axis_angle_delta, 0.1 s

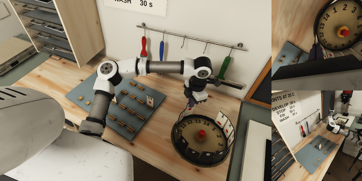R 656 -322 198, 0 0 -100, -81 -58 0, 2. Base. Camera 119 -261 844, 63 25 -74, 31 -95 -5

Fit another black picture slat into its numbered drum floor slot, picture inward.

position: 0.0 0.0 -0.6; gripper: 0.0
base: 0.0 0.0 0.0
